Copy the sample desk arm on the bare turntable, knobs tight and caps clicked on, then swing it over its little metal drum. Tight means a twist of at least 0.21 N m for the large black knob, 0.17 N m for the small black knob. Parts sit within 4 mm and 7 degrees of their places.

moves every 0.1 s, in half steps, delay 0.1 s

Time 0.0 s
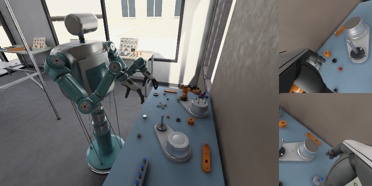C532 R489621424500600500588500452096t515488623i521606624m504606625e420622413 L518643501500600500412500548096t515512623i521394624m504394625e463636562

hold
B502502503
B508507511
B516513522
B523520532
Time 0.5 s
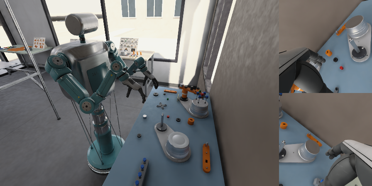C532 R493620427500600500589500454096t515488623i521606624m504606625e423622413 L520643505500600500411500546096t515512623i521394624m504394625e464636563

B530527542
B536533551
B541537558
B544541564
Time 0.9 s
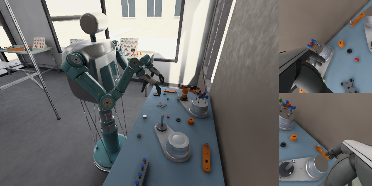C532 R520620445500600500594500466096t515488623i521606624m504606625e449622421 L536643526500600500406500534096t515512623i521394624m504394625e471636575

B547544568
B549546570
B549546571
B548545570
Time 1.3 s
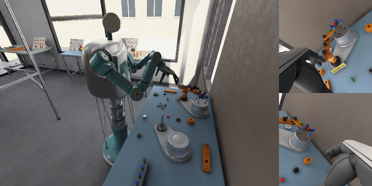C532 R555621480500600500599500487096t515488623i521606624m504606625e490622442 L555643563500600500401500514096t515512623i521394624m504394625e480636597

B546543567
B543541563
B539537557
B535531550
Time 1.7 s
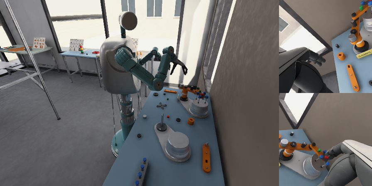C532 R579621516500600500600500505096t515488623i521606624m504606625e527622470 L564643597500600500400500496096t515512623i521394624m504394625e485636620

B529525541
B522519531
B515513521
B507506510
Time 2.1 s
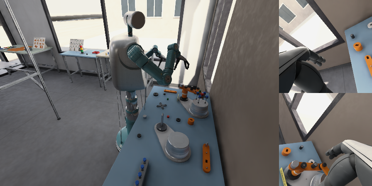C532 R593621546500600500598500518096t515488623i521606624m504606625e546622492 L566643624500600500402500482096t515512623i521394624m504394625e485636635

hold
hold
B500500500 E496501
E480506
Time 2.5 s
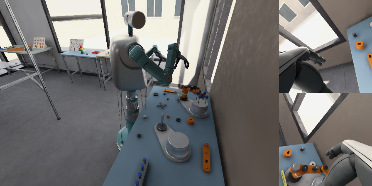C532 R593620547500600500598500519096t515488623i521606624m504606625e548622495 L566643625500600500402500481096t515512623i521394624m504394625e485636637

E459512
E448516
E458513
hold
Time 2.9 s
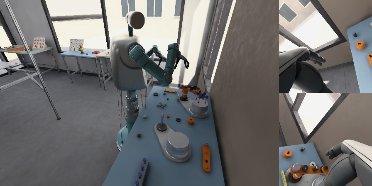C532 R593621548500600500598500519096t515488623i521606624m504606625e548622495 L566643626500600500402500481096t515512623i521394624m504394625e485636637

hold
hold
hold
hold
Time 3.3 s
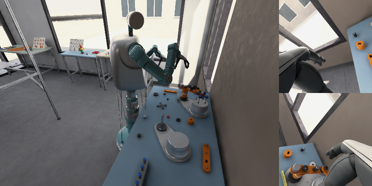C532 R593621548500600500598500519096t515488623i521606624m504606625e548622495 L566643626500600500402500481096t515512623i521394624m504394625e485636637

hold
R488520508502496500500t500501501i500499501m500498500e498506481 L501506525500496500500
R474542517506490501500t500507501i500493501m500493500e494510460 L502514553500490500500
R461564525508486502500t500511501i500491501m500488500e488514445 L501522580500486500500
R451576531511484504500t500508501m500489500e478522447 L500526594500484500500
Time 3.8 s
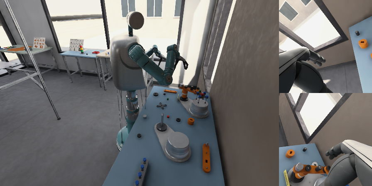C532 R591625550500600502597500522096t515490624i521603625m504604625e548623491 L566644631500600500403500478096t515512623i521394624m504394625e483636639

R447586532511482504500t500506500i500495500m500495500e461534458 L501526600500484500500
R447586532513480505500t500504500 L501526598500484498500
R449584533513480505500t500511501i500493501m500498500 L502520584502484498500
R449584533511482506500t500501500i500499500m500499500 L500516563502488500500
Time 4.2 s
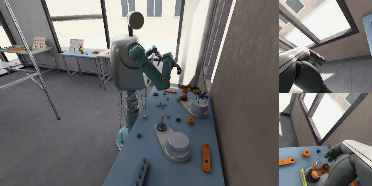C532 R582640556497600508594500533080t515499624i521595625m504594625e540629482 L567649649500600499405500468096t515512623i521394624m504394625e479634643

R449584533511482506500t500498500 L501508535
R451584533511480504500
R451584531511480504500 L500500500
R449584531511482506500
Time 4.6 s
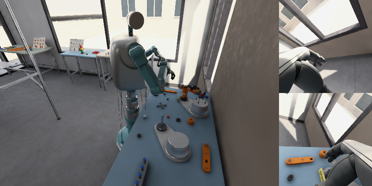C532 R569660564491598516588500548077t515501625i521593625m504593625e530636479 L567652660500600500408500462096t515512623i521394624m504394625e478633645

R449584533511482506500
R448584535511482506500e474510497
R451584533511482508500
R451584531511482508500
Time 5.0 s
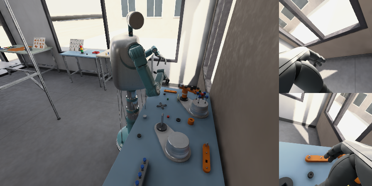C532 R558677571484596522581500559078t515501625i521593625m504593625e523639477 L567652660500600500408500462096t515512623i521394624m504394625e478633645

R451582533511482508500
R453580532509482508500
R467568524507486505500
R479554514504492503500
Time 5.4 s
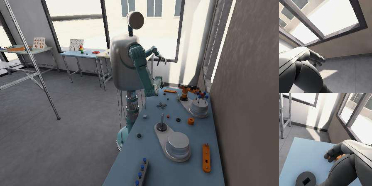C532 R549693578476594525573500568078t515501625i521593625m504593625e519640480 L567652660500600500408500462096t515512623i521394624m504394625e478633645

R491530506
hold
R500500500
hold
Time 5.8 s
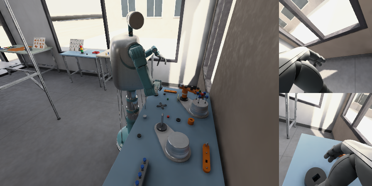C532 R545702580473593526569500572078t515501625i521593625m504593625e519641483 L567652660500600500408500462096t515512623i521394624m504394625e478633645

hold
hold
hold
R500500502
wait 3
R498512500500496500500t500504500i500495500m500495500
R496524501500492500500
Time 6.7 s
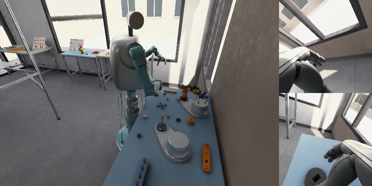C532 R544702581473593526569500572078t515501625i521593625m504593625e519641483 L567652660500600500408500462096t515512623i521394624m504394625e478633645

R493532503500490498500t500504500i500495500m500495500
R492534500500492498500t500504500i500495500m500495500
R494530499500496500500t500504500i500495500m500495500
R496520499t500504500i500495500m500495500
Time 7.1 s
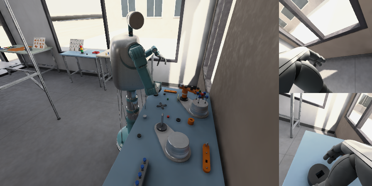C532 R543708581472593524565500576068t515505625i521587625m504587625e520640485 L567652660500600500408500462096t515512623i521394624m504394625e478633645

R498510502t500504500i500495500m500495500
Rt500504500i500495500m500495500
Rt500504500i500495500m500495500
Rt500504500i500495500m500495500
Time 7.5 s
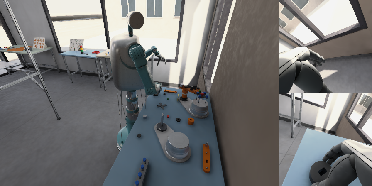C532 R543711581472593525565499576057t515509625i521581625m504582625e520640486 L567652660500600500408500462096t515512623i521394624m504394625e478633645

Rt500499500i500499500m500495500
Rt500501500m499500500
Rt500508500i500496500m500499500
Rt501515499i500492499m500498500
R499500496t501518498i500490498m500496499
R498480489500498500500t501516498i500490498m500495499
R498454479500496500500t501516498i499488498m500493499
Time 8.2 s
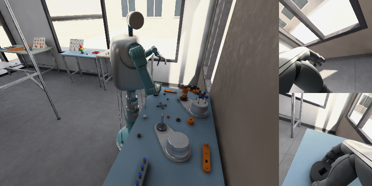C532 R543711581472593524565499576052t515512625i521579625m504580625e520640486 L567652660500600500408500462096t515512623i521394624m504394625e478633645

R500432457500494500500
R500424435500490502500
R501422423500488502500e534468407
R500428427500488502500
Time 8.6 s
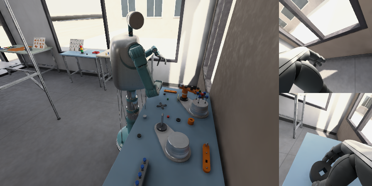C532 R542698572471593523561499579052t515512624i521578625m504579625e522638473 L567652660500600500408500462096t515512623i521394624m504394625e478633645

R499454455500492502500
R499482484
hold
hold
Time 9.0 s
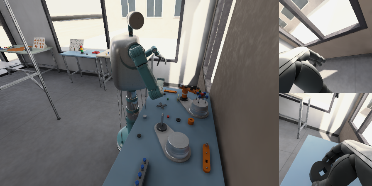C532 R542688562469593521557500582052t515512624i521578625m504579625e527633462 L567652660500600500408500462096t515512623i521394624m504394625e478633645

hold
Re478512506
Re453524511
Re440530517
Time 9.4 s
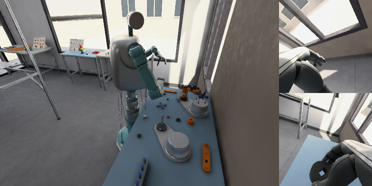C532 R542688562469593521557500582052t515512624i521578625m504579625e525634462 L567652660500600500408500462096t515512623i521394624m504394625e478633645

Re439528523
Re437526529
R500500500500500498500e434524534
R500500500e440522535
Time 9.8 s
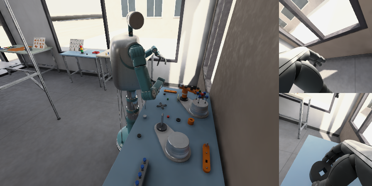C532 R542688562469593522556500583052t515512624i521578625m504579625e513640467 L567652660500600500408500462096t515512623i521394624m504394625e478633645

Re462512525
hold
hold
hold
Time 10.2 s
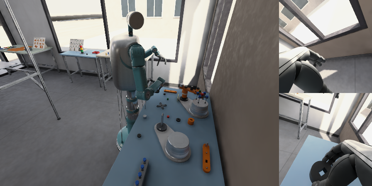C532 R542688562469593522556499583052t515512624i521578625m504579625e504643471 L567652660500600500408500462096t515512623i521394624m504394625e478633645

hold
R512482482500496500500
R524464460500494500500
R537450438500490500500
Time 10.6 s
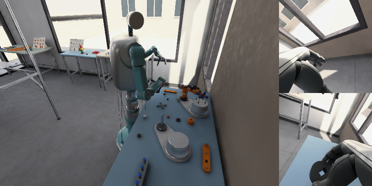C532 R543687561469593521556499583052t515512624i521578625m504579625e505642470 L567652660500600500408500462096t515512623i521394624m504394625e478633645

R541442426500488502500
R544438421500488502500
R540440418500486500500
R537442414500486500500
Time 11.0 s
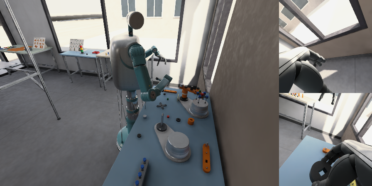C532 R552674544467593519548499588052t515512624i521578625m504579625e513637458 L567652660500600500408500462096t515512623i521394624m504394625e478633645

R534444411500486500500e526458440
R531450406500484502500e517456442
R525454403500484502500e513452441
R518460399500484502500e506450440
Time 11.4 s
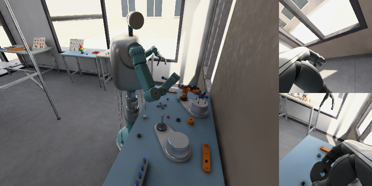C532 R559663525466593515538499592051t515512624i521577625m504579625e519628445 L567652660500600500408500462096t515512623i521394624m504394625e478633645

R512466398500482500500e497450442
R504472395500482500500e488448445
R496480393500482502500
R487490391500482502500
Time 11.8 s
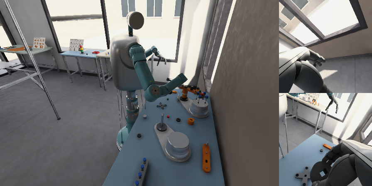C532 R561656502464593511526499596051t515512624i521577625m504579625e518617432 L567652660500600500408500462096t515512623i521394624m504394625e478633645

R480498392498482502500
R472506395498482502500
R467514398500484502500
R460520401500484500500
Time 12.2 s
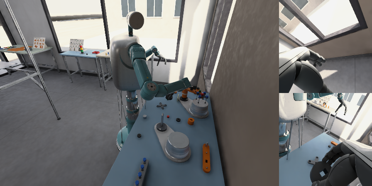C532 R556656480463593506514499599051t515512624i521577625m504579625e512606422 L567652660500600500408500462096t515512623i521394624m504394625e478633645

R456526404498484500500
R449532407498484502500
R447536414498484502500
R456536432498488502500
